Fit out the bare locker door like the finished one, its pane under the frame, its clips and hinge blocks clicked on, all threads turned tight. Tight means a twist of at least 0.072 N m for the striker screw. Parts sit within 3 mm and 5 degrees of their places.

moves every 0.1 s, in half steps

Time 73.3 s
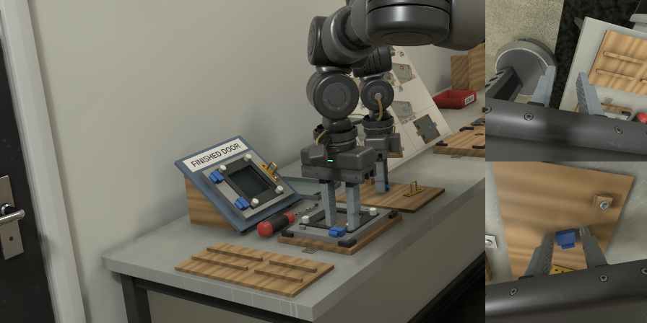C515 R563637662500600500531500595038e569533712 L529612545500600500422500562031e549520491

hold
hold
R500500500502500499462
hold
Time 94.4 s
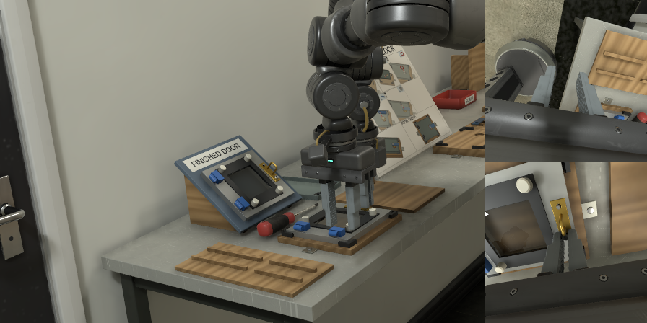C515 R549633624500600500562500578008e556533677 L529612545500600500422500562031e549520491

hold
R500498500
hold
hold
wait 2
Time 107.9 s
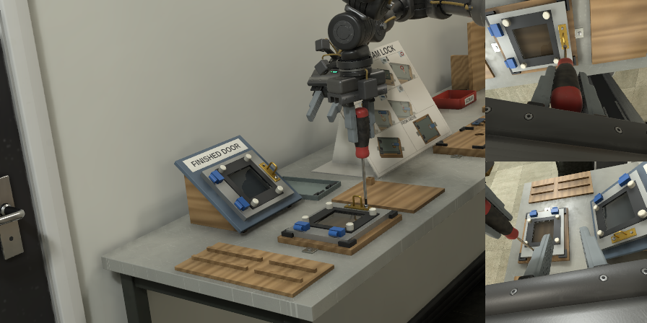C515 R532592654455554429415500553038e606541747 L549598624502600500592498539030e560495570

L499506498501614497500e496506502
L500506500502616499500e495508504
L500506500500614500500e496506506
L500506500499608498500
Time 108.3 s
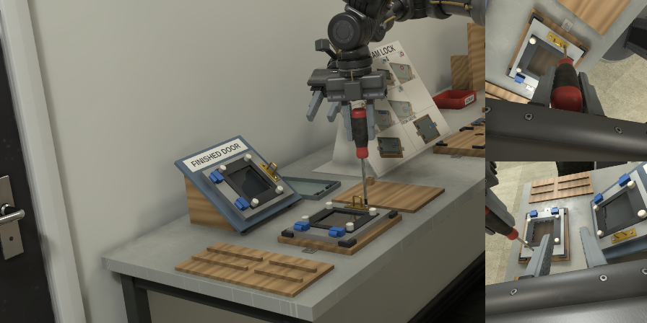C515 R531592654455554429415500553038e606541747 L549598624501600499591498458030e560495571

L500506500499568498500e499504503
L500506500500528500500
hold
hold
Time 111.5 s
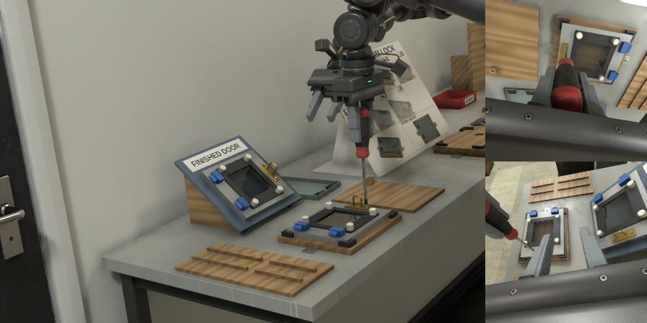C515 R531592654455554429415500553038e606541747 L549598625498600499427497432030e549509566

L499504498500614500500
L499504498500620500500
L498504501500622500500
L498504501500622500500
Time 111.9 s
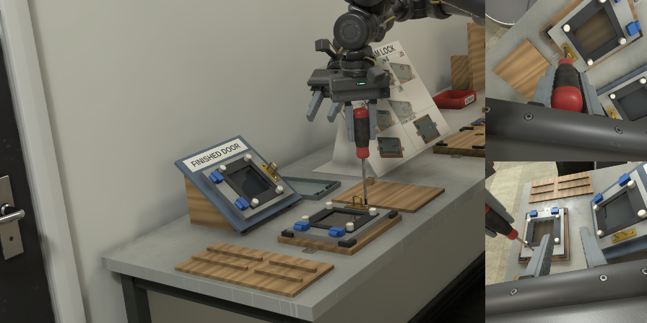C515 R531592654455554429415500553038e606541747 L549598624498600501400498509030e551505565

L498504501500620500500
L500504500501620502500
L500504500501620502500e514478503
L498504501501620502500
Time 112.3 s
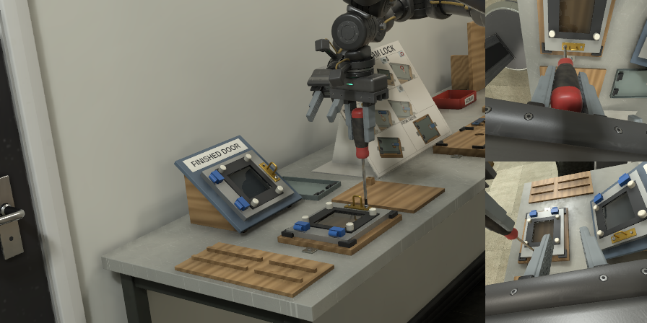C515 R531592654455554429415500553038e606541747 L549598624499600502442498581030e553501565

L498504501500622500500
L499504503500622500500e519480509
L501504502501620502500
L501504502503620501500
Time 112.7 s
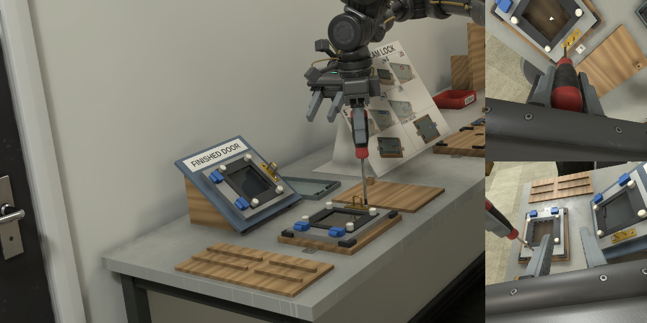C515 R531592654455554429415500553038e606541747 L549598624502600502525498597030e557497567

L501504502502620499500e521482515
L501504502502620499500e516488513
L501504502502620499500e508496508
L501504502500622500500e498504505
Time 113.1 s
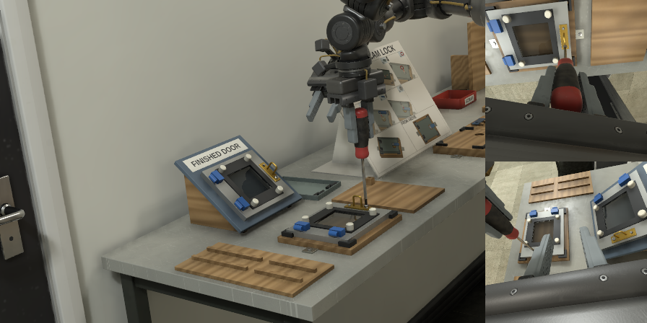C515 R531592654455554429415500553038e606541747 L549598624502600500590498544030e561494570

L503504501502622499500e498506505
L502504499502620499500e500504504
L502504499502620499500e502502504
L500504500499614498500e496506502
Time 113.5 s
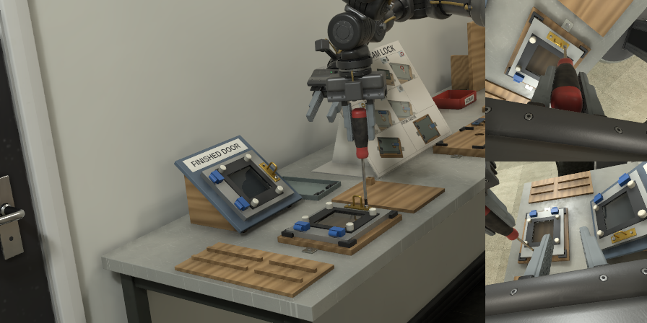C515 R531592654455554429415500553038e606541747 L549598625501600498592498460030e561494571

L500504500499574498500
hold
L501504497502506499500
hold
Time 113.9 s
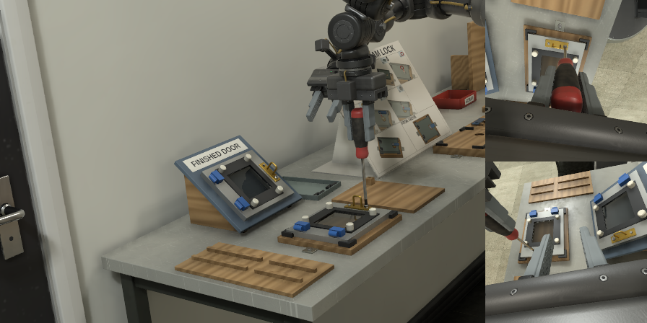C515 R531592654455554429415500553038e606541747 L549598625501600498574498433030e561495571

hold
L500496500499494498500
L500490500499478498500
L500490500500442500500
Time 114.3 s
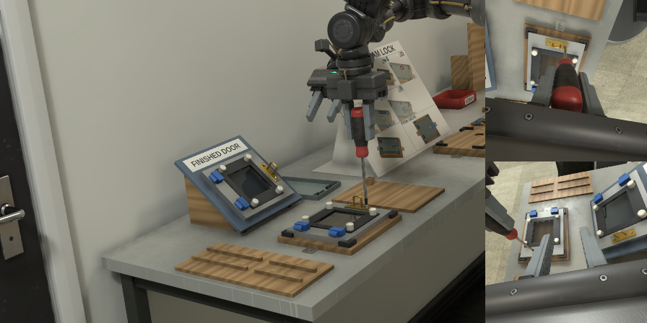C515 R531592654455554429415500553038e606541747 L549597625502600498579497438030e561495571

L500496500500406500500
L500500500500388500500
L500500500500386500500
L500498500500384500500
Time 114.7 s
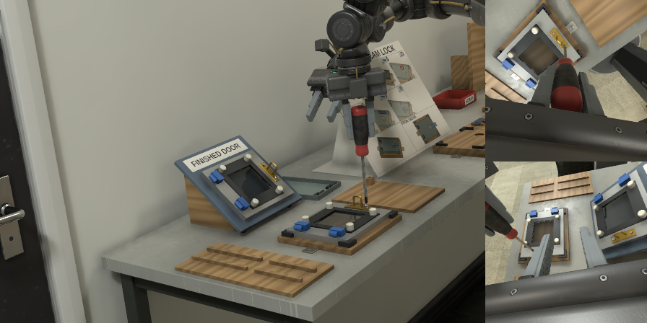C515 R531592654455554429415500553038e606541747 L549597625503600500600497509030e555499567

L500498500500384500500e479520487
L499500498500384500500
L499500498500382500500
L499500498500382500500
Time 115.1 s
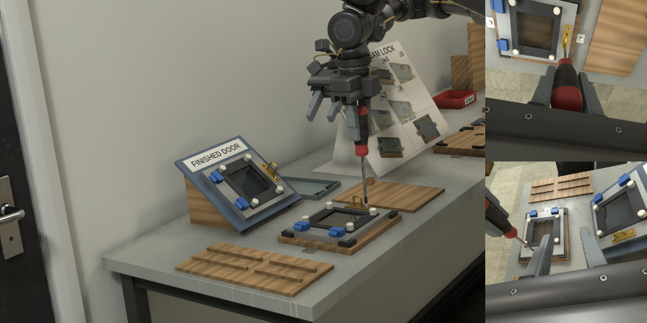C515 R531592654455554429415500553038e606541747 L549597625502600502558497581030e551504564

L500500500500384500500e489518494
L502500499500384500500
L502500499498384501500
L502500499499384498500
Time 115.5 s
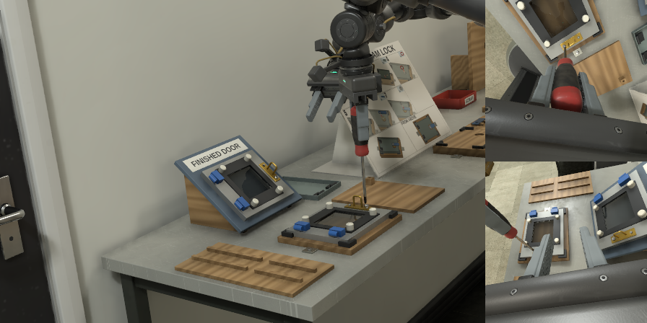C515 R531592654455554429415500553038e606541747 L549597624500600503477497597030e548509563

L500500500500384500500e499502503
L499500498500384500500e504494505
L502498499500382500500e509486507
L504500498500384500500
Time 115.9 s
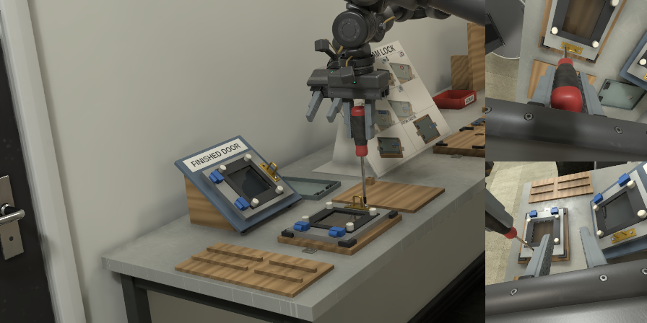C515 R531592654455554429415500553038e606541747 L549597624498600502412497547030e548509564

L502498499500384500500e506494508
L500500500500382500500e508494508
L500498500500384500500
L502498499500384500500e502498506
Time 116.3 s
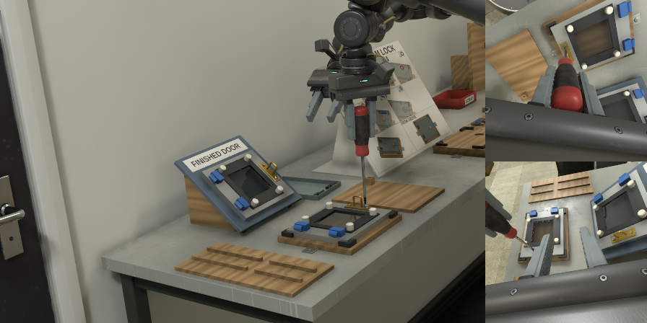C515 R531592654455554429415500553038e606542747 L549597624497600499407497464030e549509566

L500500500500390500500e502496506
L500508500500432500500
L500512500502482499500
L499510498500544500500
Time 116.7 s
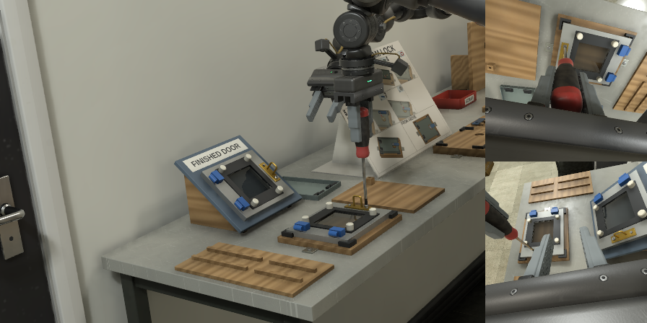C515 R531592654455554429415500553038e606541747 L549598625498600499435498424030e549510566

L499504498500592500500e510482498
L499504498501614502500
L500504500501618502500
L498504501498620501500
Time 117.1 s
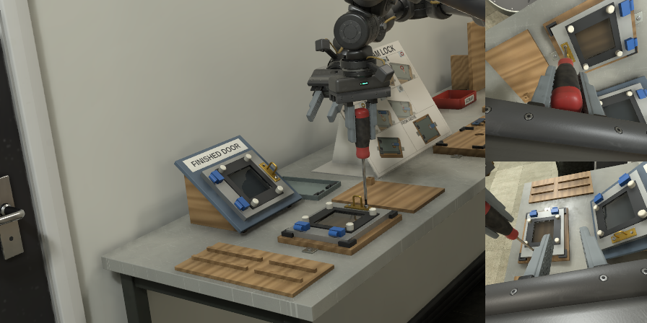C515 R532592654455554429415500553038e606541747 L549598624498600501401498487030e550506565

L498504501498620501500
L497504499500620500500
L500504500501622502500
L498504501501620502500
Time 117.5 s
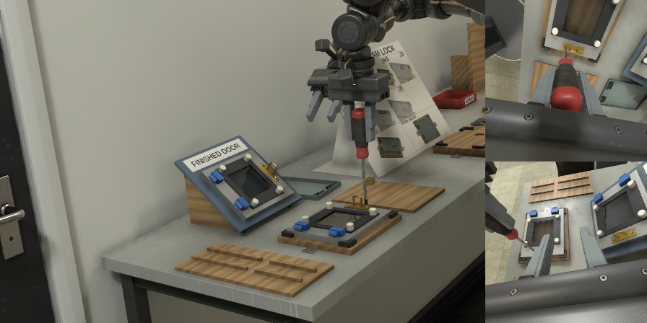C515 R531592654455554429415500553038e606541747 L549598624499600502426498567030e552503565

L498504501501620502500e515480505
L498504501501622502500
L499504503501622502500
L499504503500620500500e521480513
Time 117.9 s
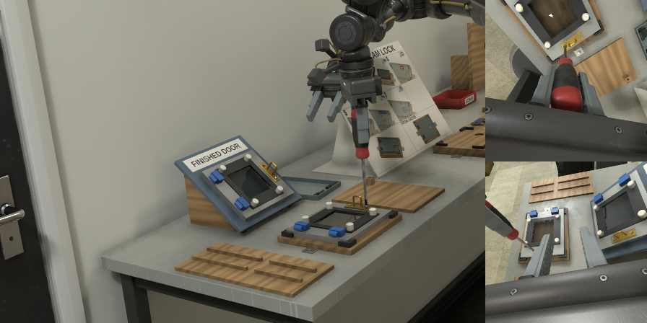C515 R531592654455554429415500553038e606541747 L549598624501600502504498600030e555499566

L499504503502620499500
L501504502503620501500
L501504502503622501500
L501504502502622499500e511492511
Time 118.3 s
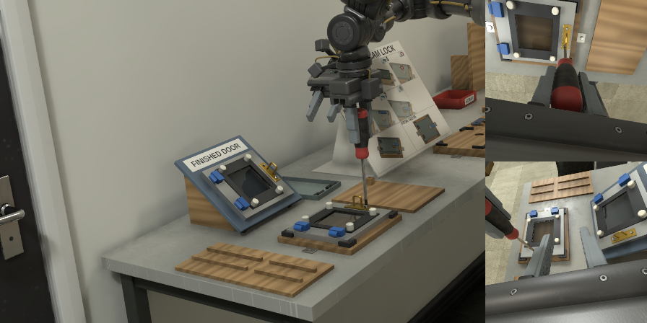C515 R531592654455554429415500553038e606541747 L549598624502600501578498562030e560495569

L501504502500622500500e500502506
L503504501500622500500e497506503
L500504500502620499500e499504503
L499504498501618497500e502502504
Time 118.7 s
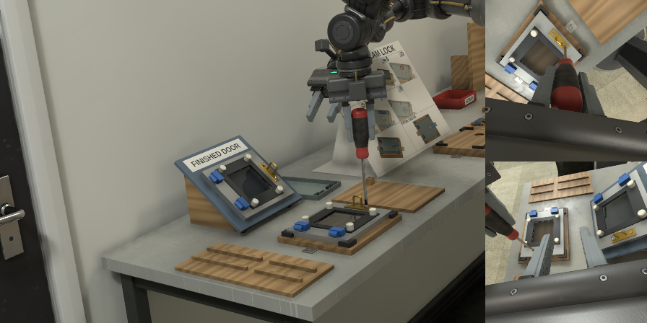C515 R531592654455554429415500553038e606541747 L549598625502600498598498480030e561495571

L502504499502612499500e496506502
L502504499500572500500
L500504500500528500500
hold
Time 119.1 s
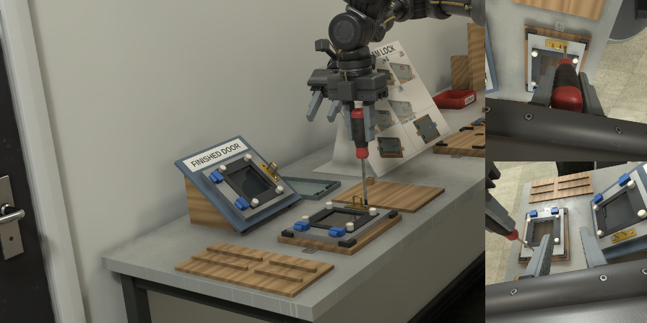C515 R531592654455554429415500553038e606541747 L549598625501600498575498433030e561495571

hold
L500496500500494500500
L500490500500480500500
L500490500500442500500
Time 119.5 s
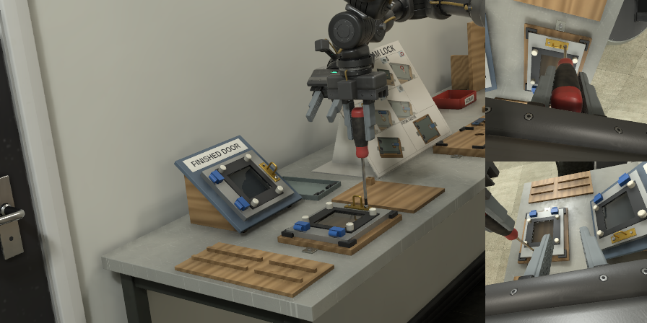C515 R531592654455554429415500553038e606542747 L549597625501600498579498438030e561495571

L499496498502406499500
L499500498502388499500
L499500498500384500500
L500498500500384500500
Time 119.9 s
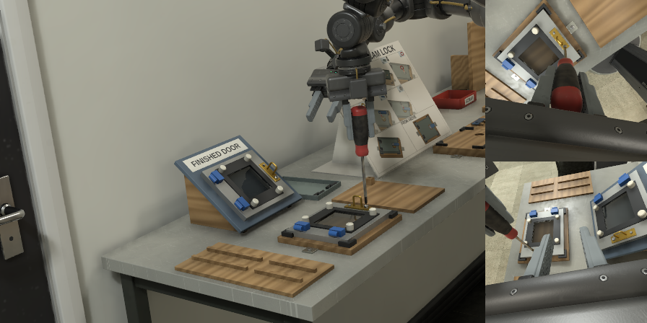C515 R531592654455554429415500553038e606541747 L549597624502600500600498509030e555499567

L501498502500384500500
L500500500500384500500
L499500498500384500500e483520490
L501500497500384500500
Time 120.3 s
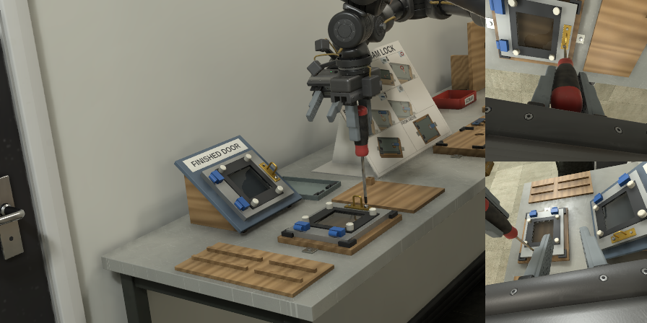C515 R531592654455554429415500553038e606541747 L549597625502600502559498581030e551504564

L502500499500382500500
L502500499500384500500
L500500500500384500500e490518498
L500500500500384500500
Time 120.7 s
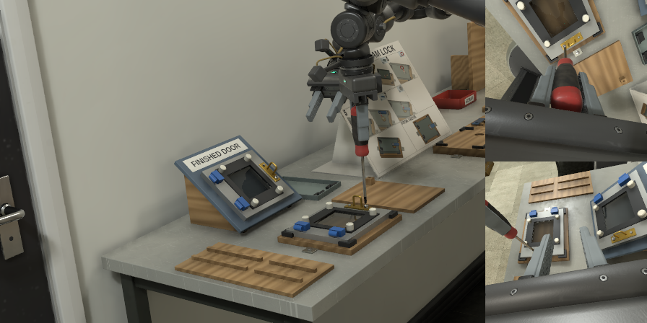C515 R531592654455554429415500553038e606541747 L549597624500600503477497597030e548509563

L502500499500384500500e501500502
L501498497500384500500e502496504
L502498499500384500500e507490506
L502500499500382500500e505496507
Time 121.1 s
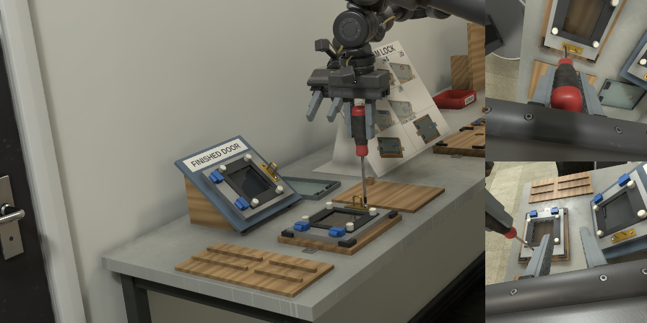C515 R531592654455554429415500553038e606541747 L549597624498600502412497547030e548509564

L500500500500382500500e505496507
L500500500502384499500e505496507
L500500500500384500500e503498507
L502498499500384500500e505496507
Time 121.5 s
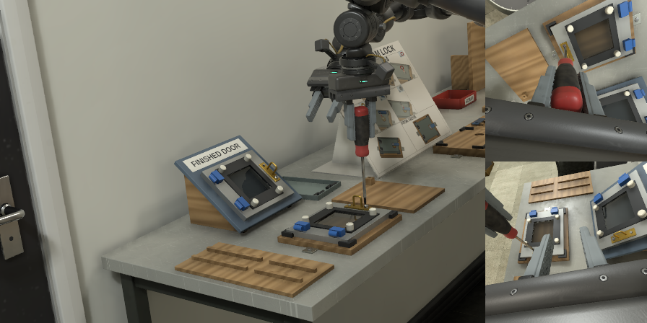C515 R531592654455554429415500553038e606541747 L549597624497600500407497464030e549509566

L502500499500392500500
L500506500500432500500
L500512500500480500500
L500510500500544500500e502494499
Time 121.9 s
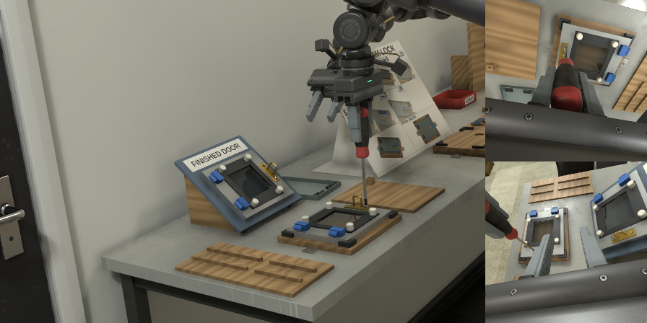C515 R531592654455554429415500553038e606541747 L549598625498600498436498423030e548510566

L499504498500592500500e510480498
L499504498500614500500
L499504498500620500500
L498504501500622500500
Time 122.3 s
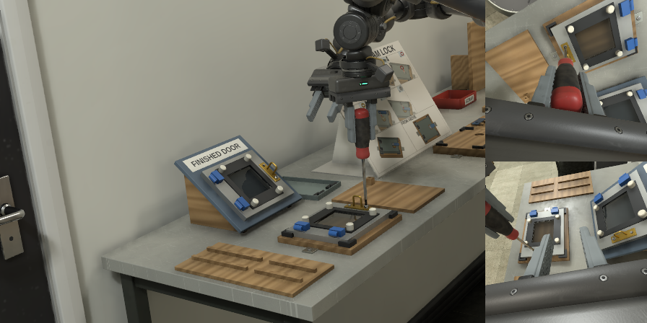C515 R532592654455554429415500553038e606541747 L549598624498600501401498487030e550506565

L498504501501620502500
L500504500501620502500
L500504500501620502500
L498504501500620500500e514480503
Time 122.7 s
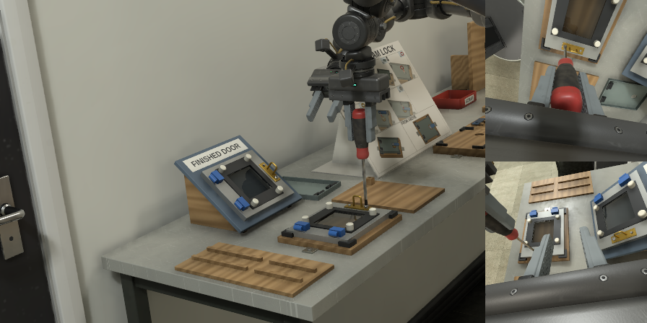C515 R532592654455554429415500553038e606541747 L549598624499600502426498567030e552503565

L498504501500620500500
L499504503501620502500
L501504502501622502500e517480510
L501504502503620501500
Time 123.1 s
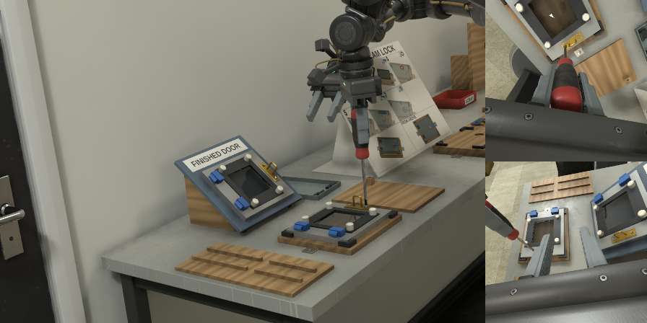C515 R531592654455554429415500553038e606541747 L549598624501600502503498600030e555499567

L501504502502622499500e520480511
L501504502502620499500
L501504502502620499500
L501504502500620500500e509496511
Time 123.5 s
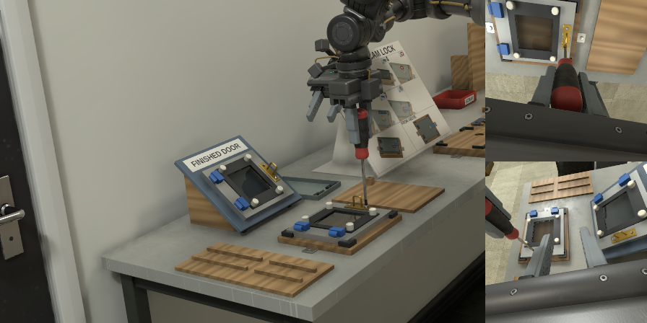C515 R531592654455554429415500553038e606541747 L549598624502600501579498562030e560495569

L501504502500620500500e499504507
L501504502502620499500
L502504499501620497500e500502504
L502504499502620499500e499504503
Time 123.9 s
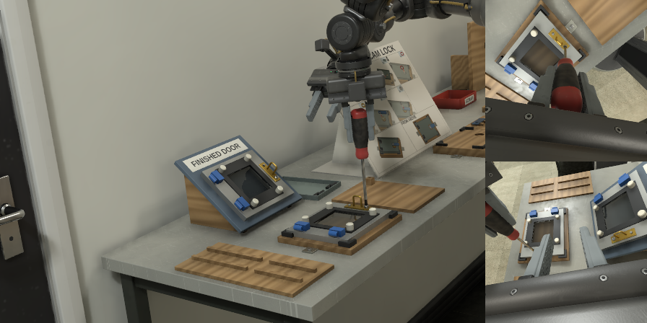C515 R531592654455554429415500553038e606541747 L549598625502600499598498480030e561494571

L502504499500612500500e494508500
L500504500499572498500
hold
hold
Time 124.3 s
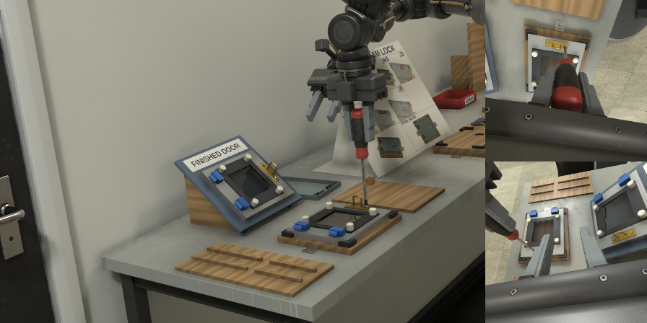C515 R531592654455554429415500553038e606541747 L549598625501600497574497433030e561495572

hold
L502496499500494500500
L502490499500480500500
L499490498502442499500
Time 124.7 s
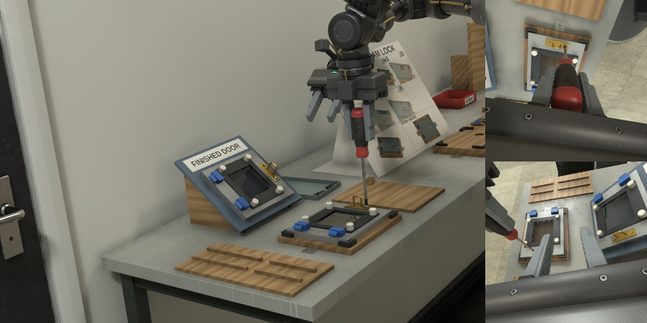C515 R531592654455554429415500553038e606541747 L549598625501600498578497438030e561495571

L499496498502406499500
L499500498500386500500
L500500500500382500500
L500498500500384500500
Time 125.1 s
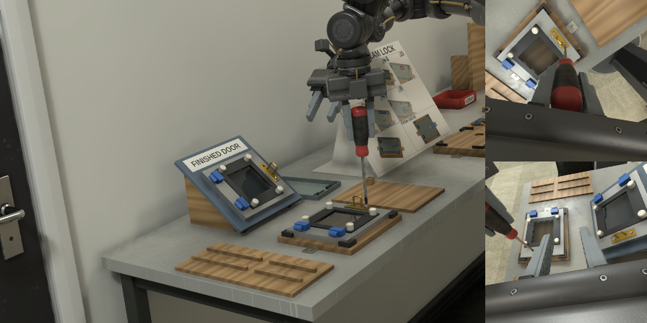C515 R531592654455554429415500553038e606541747 L549597625503600500600497509030e555500567

L500498500500384500500
L500500500500384500500
L500500500500384500500e485520491
L500500500500384500500
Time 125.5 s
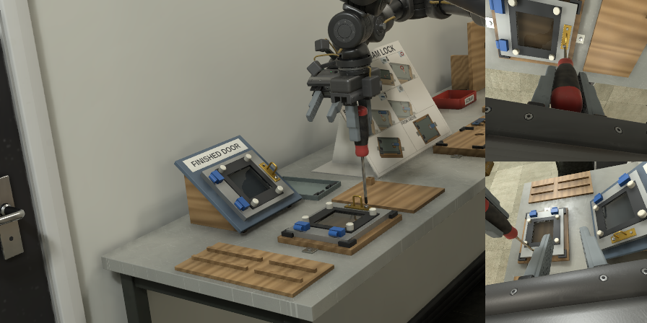C515 R531592654455554429415500553038e606541747 L549597625502600502549497587030e550506564

L502500499500384500500
L501500497500384500500
L499500498499384498500
L500500500500384500500e496506502
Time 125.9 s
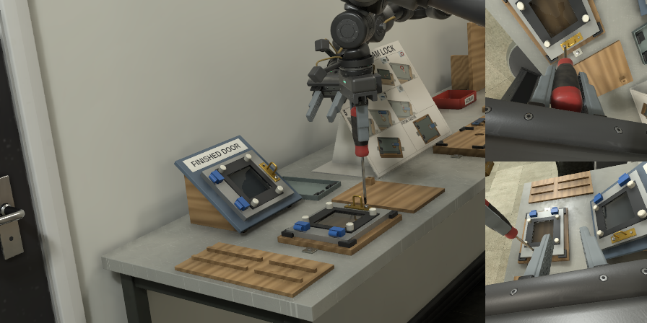C515 R531592654455554429415500553038e606541747 L549597624500600503478497598030e547510563

L502500499500382500500e504494505
L502498499500384500500e504496505
L502498499500384500500e507494506
L500500500500384500500
